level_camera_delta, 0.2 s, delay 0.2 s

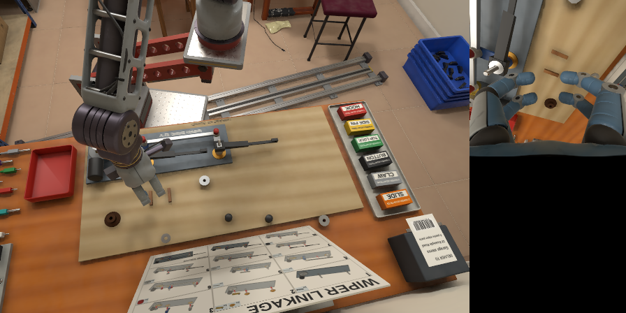R -186 618 234, 0 100 0, 57 0 -82, 35, tips 19 -25 130, 18 26 131, -18 25 131, -18 -25 131. Base. Camera 1508, 5 89 45, 100 -5 0

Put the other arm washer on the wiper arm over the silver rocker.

R521514445500609501499t500500500i500500500m500500500r500500500 B500500500
